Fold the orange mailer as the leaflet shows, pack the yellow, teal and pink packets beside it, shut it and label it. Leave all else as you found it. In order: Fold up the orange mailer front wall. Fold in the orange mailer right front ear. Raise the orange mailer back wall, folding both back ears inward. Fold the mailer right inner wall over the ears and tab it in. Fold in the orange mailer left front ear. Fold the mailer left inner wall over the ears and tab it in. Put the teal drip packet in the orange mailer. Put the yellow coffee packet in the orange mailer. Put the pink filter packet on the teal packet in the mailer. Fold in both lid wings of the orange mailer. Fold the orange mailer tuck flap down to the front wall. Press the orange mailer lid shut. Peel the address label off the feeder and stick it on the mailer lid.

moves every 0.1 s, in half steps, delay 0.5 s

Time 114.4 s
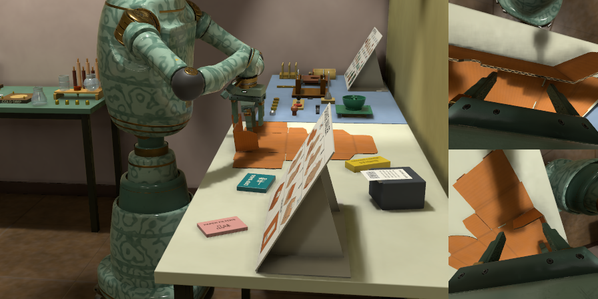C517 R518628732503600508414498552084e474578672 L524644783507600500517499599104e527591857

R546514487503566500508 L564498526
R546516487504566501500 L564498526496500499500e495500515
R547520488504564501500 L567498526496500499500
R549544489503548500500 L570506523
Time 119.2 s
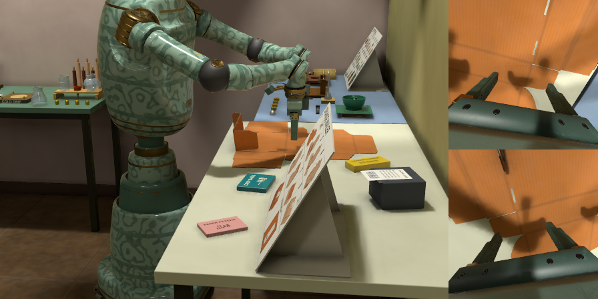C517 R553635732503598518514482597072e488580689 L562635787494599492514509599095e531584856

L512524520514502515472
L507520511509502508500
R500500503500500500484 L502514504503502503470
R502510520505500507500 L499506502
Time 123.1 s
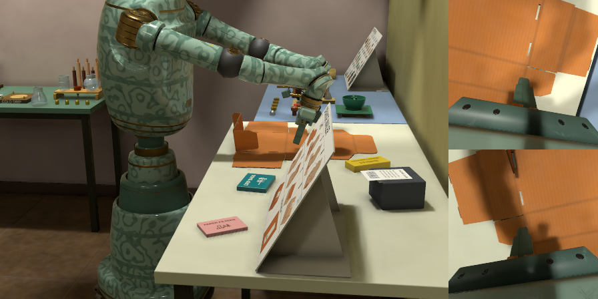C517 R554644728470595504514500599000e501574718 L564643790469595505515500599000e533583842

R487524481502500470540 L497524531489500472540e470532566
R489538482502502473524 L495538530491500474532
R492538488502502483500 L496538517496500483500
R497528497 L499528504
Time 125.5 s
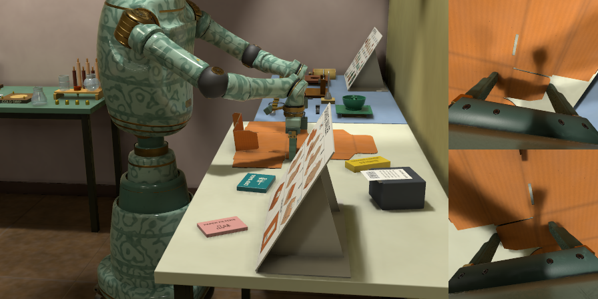C517 R551652724499600495516505599101e489584695 L563651798501600504514496599101e527590858

R502484520504498501500 L494484482497500500500
R502478520510500501500 L494478482493500502500
R500476521511500499500 L494476479490502502500
R500476524514498499500 L494476476486500504500
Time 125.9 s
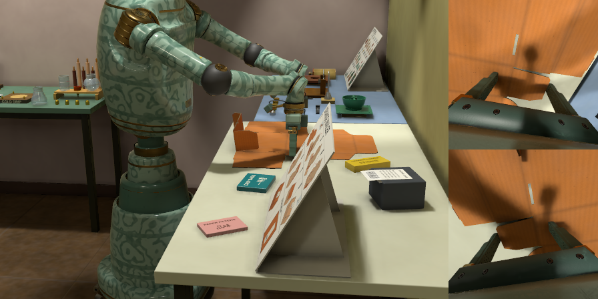C517 R551650724498599485516516598100e491583698 L563649797502599514514485598100e529588853

R501476527520498498500 L494476476480500504500
R502478528521500497500 L494476476479500503500
R503480527521500497500 L494478476480500504500
R502490520 L496488480486500504500
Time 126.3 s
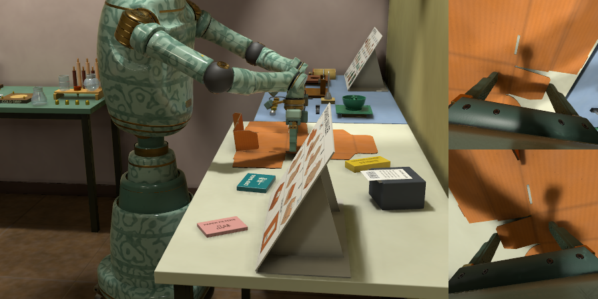C517 R551646726498599485516515598101e492581697 L563645796503599514515485598101e530587853

hold
L497504492
R499504510
hold
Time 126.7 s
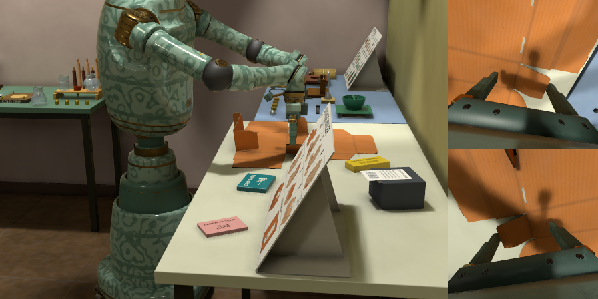C517 R552640729500600496516504599101e491580694 L562639793501600504515496599101e531585856

hold
R501494517518498500495 L496496486488500505500
R502482523530498496491 L496488483484500510500
R502480528535500496500 L496486480482500511500
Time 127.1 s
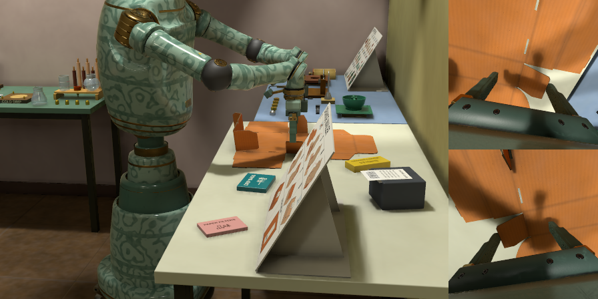C517 R552639729500600497515503599101e491579694 L562638792501600503515497599101e531585856

R501484527534500497479 L496488480484500513483
R502496528531500498500 L496498480492500519500
R502514528528500498500 L496516480501500530486
R502522520520500498500 L501528490507502529500
L504544501508504525487
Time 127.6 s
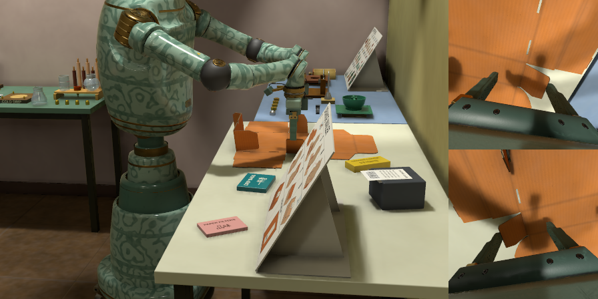C517 R552636731502600508515492599093e489580690 L562636791497600497515503599101e531584857

L508554509506504521500
L506560505503504521470
L501548496498502514500
R500512503507500501484 L501516498496500505470
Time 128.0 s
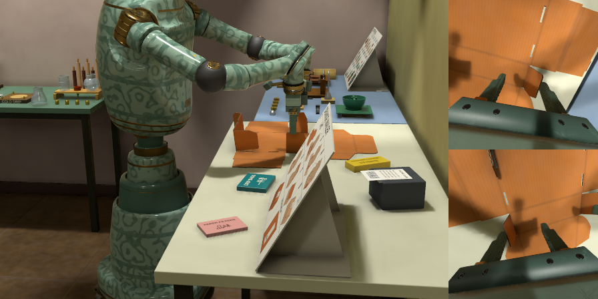C517 R553631735506597525514475596071e487581689 L562633789484599497513505599071e533581850

R499504523509500505500 L496500502
R502520541512500513478
R509534542517500517500
R508538536518502516500
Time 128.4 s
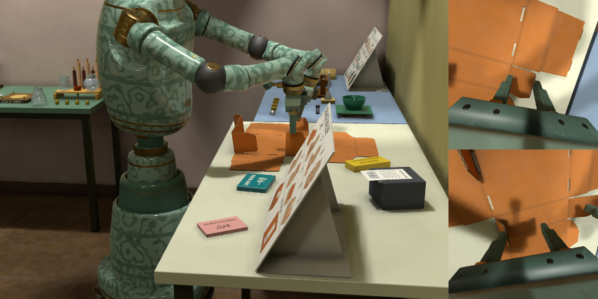C517 R553635736504596526515473595071e486583689 L564642792470595506515498599030e533583843

R504540530514502512500
R500538521508500509512
R502508504494498510500
R503474484481496513504
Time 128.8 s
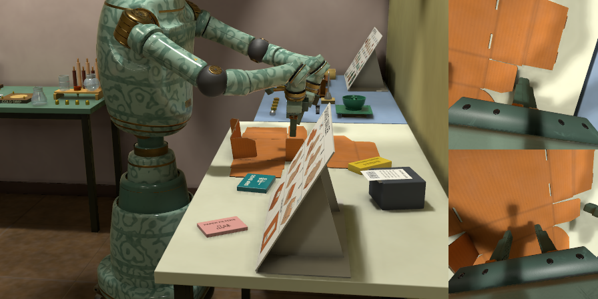C517 R553639742498594534517467593047e489585696 L564643791470595504515500599000e533583843

R502464470477494515500 L499500502
R498476462474494515496
R496490452473494513500
R496500446474492512480
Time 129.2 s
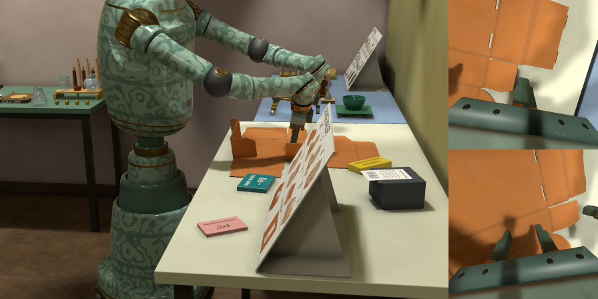C517 R555646747488591540521463591059e493585705 L564643791470595504515500599000e533583843

R492512451474492512500
R491520458474492509500
R492516475483494504500
hold
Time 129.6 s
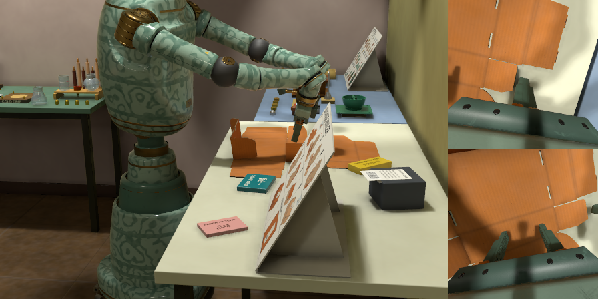C517 R555641738477595522520483597060e498577711 L564643792470595504515500599000e533583843

hold
R500500500
R500500500500500500460
hold
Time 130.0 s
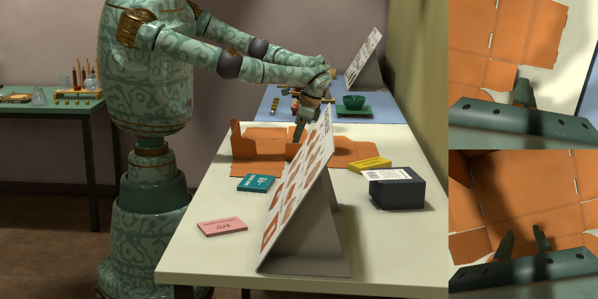C517 R554644730470595505515500599039e501575717 L564643792470595504515500599000e533583843

hold
hold
hold
hold
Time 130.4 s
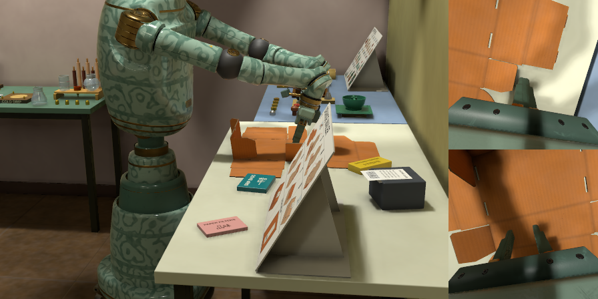C517 R554644729470595504515500599039e501575718 L564643791470595504515500599000e533583843

hold
hold
hold
hold
R496478486498500493536 L495500493497500495516
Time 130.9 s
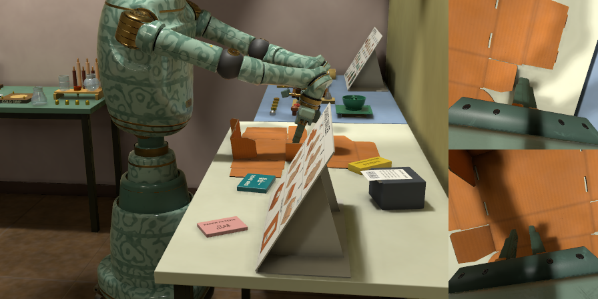C517 R554644730470595504515500599000e501575718 L564643792470595504515500599000e533583843

R494458474499500486500 L493498486492498488500
R489452464499500483540 L490498481490498484523
R485450453496500480532e464488401 L488498480487498481500
R485454440494500476540 L490498478482498482520
R484470426491500474500 L493496478476496485500
R485494422488500477504 L493496478474496488504
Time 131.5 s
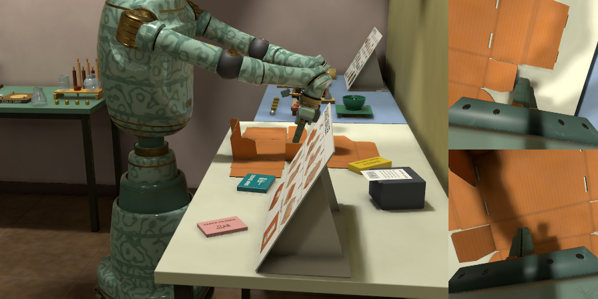C517 R554641728473596503515501599031e498576707 L564643791472596503514502599016e532584846

R490532444490500487500 L496500483472498487500
R495566472492500493500 L499506492472498489500
R499586492 L498516496477498493500e471532528
R500588503 L498522496483500496500
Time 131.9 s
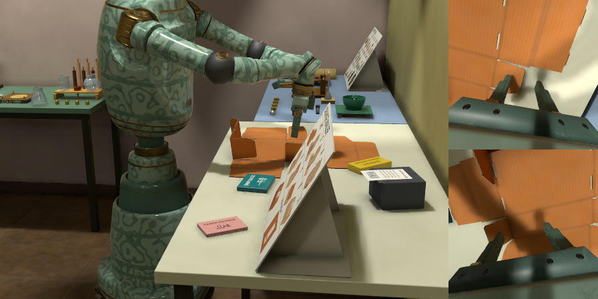C517 R550631714492600499515503599095e489574686 L562643785487598488513513598056e530588853

R499566504 L498516496
R500540503 L498504496
R500518500 L498500493
L498500490
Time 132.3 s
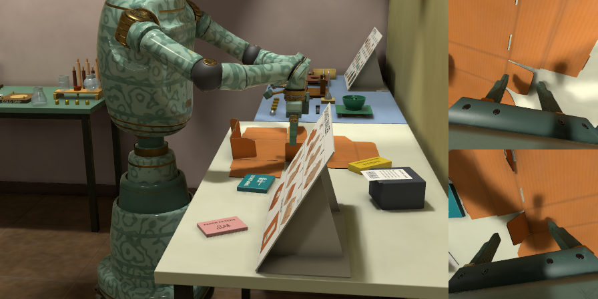C517 R549640706499600493515507599100e483580683 L561643783494596471513529595060e525594860

R497512500 L499500486
L499496483
L498482480
L498470480503500500500
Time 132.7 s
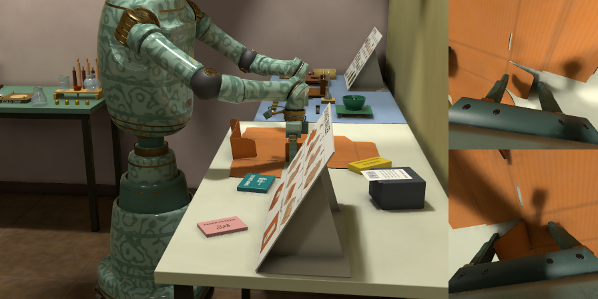C517 R549651707500600494515506599099e483585686 L561646782495594466514534593060e523596860

L498466477510500498500
L496470470518500497500
L496472462523500504500
L495476459523502510500
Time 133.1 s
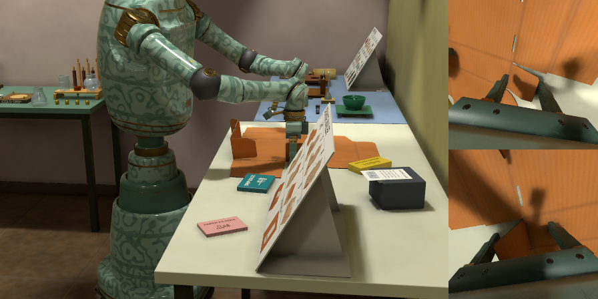C517 R549652707500600495515505599099e483585686 L560644778495594466514534593060e524595858

L496484468521502513500
L497494476517502514500
L497498482514500515500
L499500486512502513500
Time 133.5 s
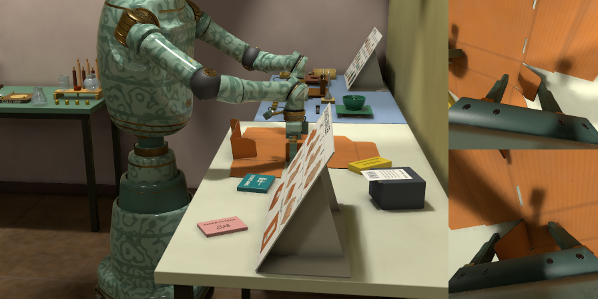C517 R549652707500600495515505599099e483585686 L559638772495597477514523596060e529590849

L506510500512502513500
L511520515514502515500
L513526522514502517500
L511526518513502516470
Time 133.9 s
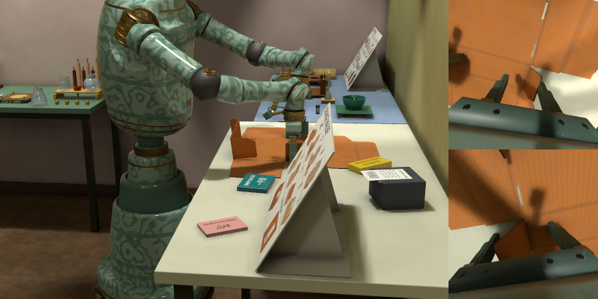C517 R549652707500600495515505599099e483585686 L559636767486598490513512598060e532584835

L507520511
L503514503
hold
hold
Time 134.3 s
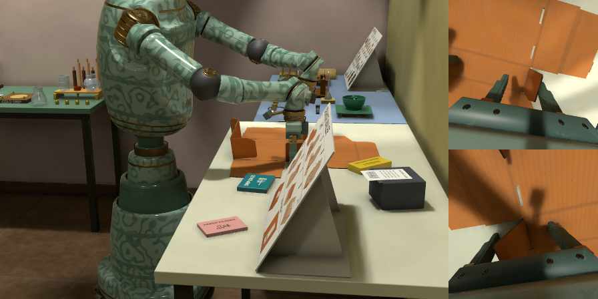C517 R549652707500600495515505599099e483585686 L560640768473596501514503599060e531581825

L500500500
L500500500500500500470
hold
hold
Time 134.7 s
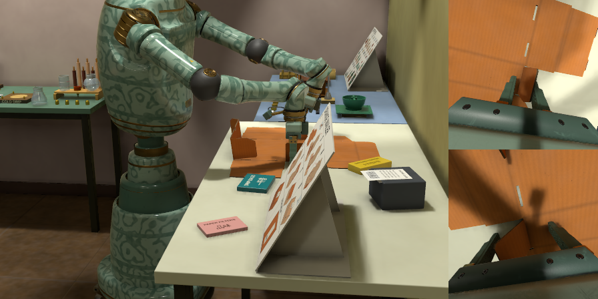C517 R549652707500600495515505599099e483585686 L561643770470595504514500599030e530581821

hold
hold
hold
R498476509508500499500
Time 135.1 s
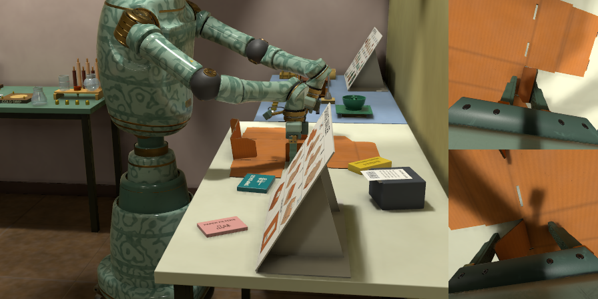C517 R549652707500600495515505599099e483585686 L561643769470595504514500599002e530581821

R500444518523500498492
R503428524530500496500
R503436527531500495480
R505454525531500495500
R503474524531500498484
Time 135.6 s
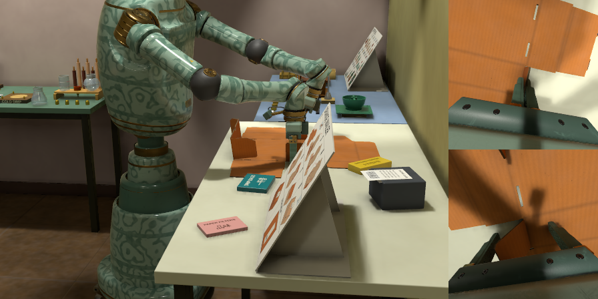C517 R549648708501600501515499599098e482584685 L561643770470595504514501599002e530581821

R504496532525500505500
R506514542518500513492
R506528545515500516500
R504538538518502516500
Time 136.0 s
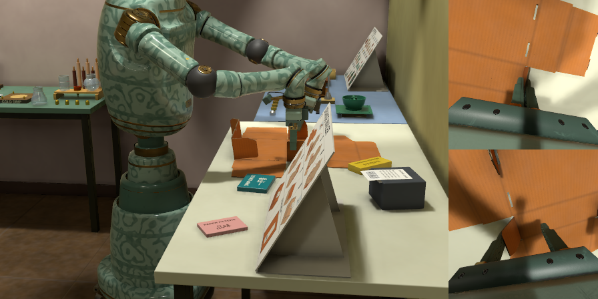C517 R550637713504598520514479597071e480581680 L561643770470595504514500599002e530581821

R504544530515502513500
R503544521508500509500
R501528511502500504500
R500506503499500502512
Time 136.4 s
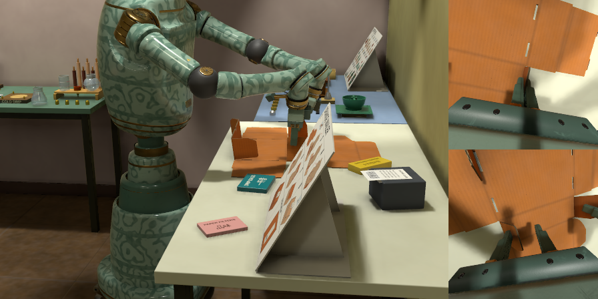C517 R551640722495593537517464592047e483583685 L561643770470595504514500599002e530581821

R499482492489498507500
R500468476480496514505
R502464470477494515500
R500474460475494513496 L500500503
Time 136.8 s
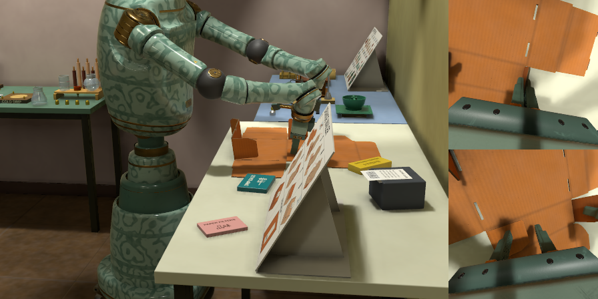C517 R552647725490590542520460589047e487586693 L561643770470595504514500599002e530581821

R498488453474492512500
R496500449473492513480
R492514451474492512500
R492520457475492508500
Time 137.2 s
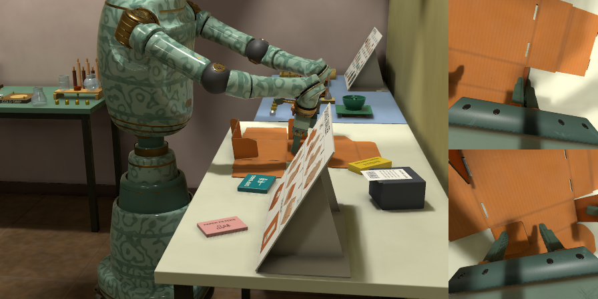C517 R552642722482593531520472594064e492580696 L561643769470595504514501599002e530581821

R494514474483496504500
R497504492493498502500
hold
hold
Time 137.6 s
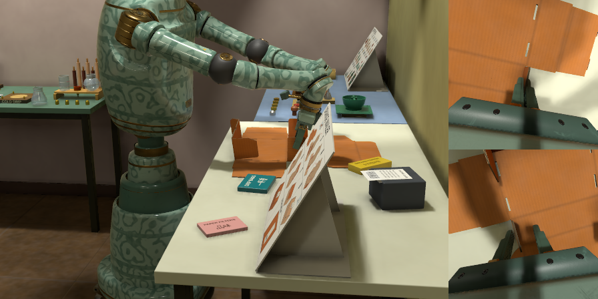C517 R552642711472595512517492598040e497575702 L561643770470595504514501599002e530581821

R500498500500500500460
hold
hold
hold
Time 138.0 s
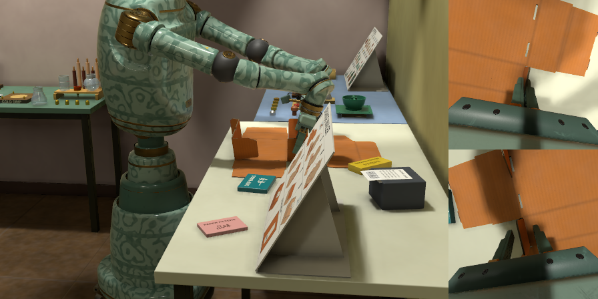C517 R551644708469595504514500599040e498575705 L561643770470595504514500599002e530581821

hold
hold
R499498504496502486500 L497498510500502487500
R497494513494502474500 L494494519499502473500
